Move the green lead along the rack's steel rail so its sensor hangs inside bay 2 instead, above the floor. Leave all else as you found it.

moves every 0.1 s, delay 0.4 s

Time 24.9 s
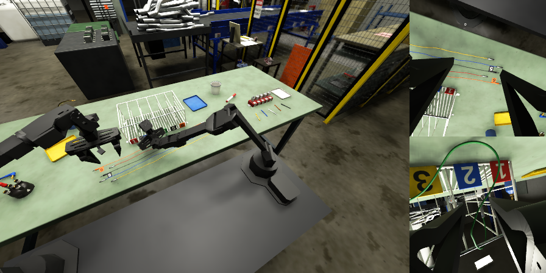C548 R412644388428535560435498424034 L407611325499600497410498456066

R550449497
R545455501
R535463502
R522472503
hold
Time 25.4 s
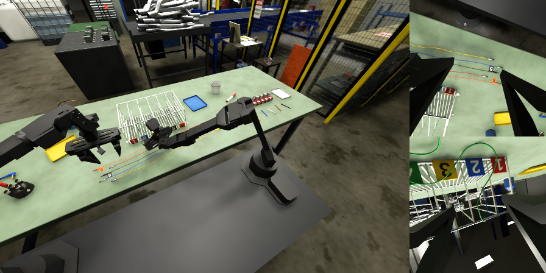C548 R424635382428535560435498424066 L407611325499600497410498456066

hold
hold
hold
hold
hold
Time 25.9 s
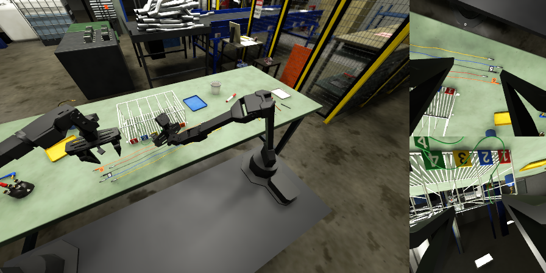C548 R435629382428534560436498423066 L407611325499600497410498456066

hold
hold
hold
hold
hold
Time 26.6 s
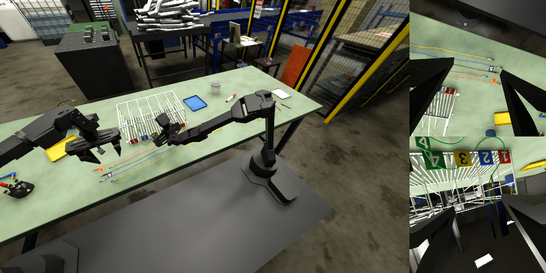C548 R435629382428534560436498423066 L407611325499600497410498456066

hold
hold
hold
hold
hold
R501482504
done
